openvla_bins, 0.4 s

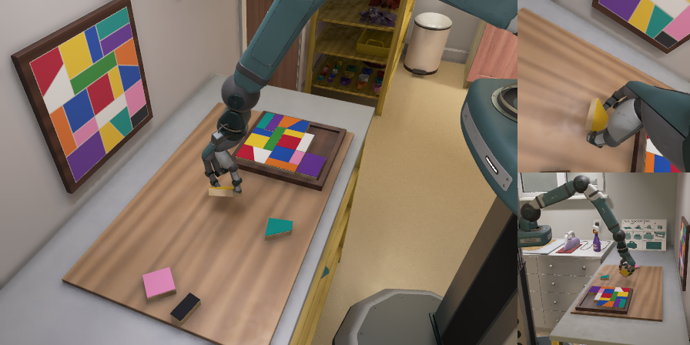R -73 31 967, 26 90 34, -72 -5 69, 33, tips 15 14 125, 15 80 125, 6 45 64. Base. Camera 746, 0 -75 -66

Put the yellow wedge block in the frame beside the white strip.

159 107 144 109 214 165 49 127 128 128 128 128 128 128 128 128 128 128 128
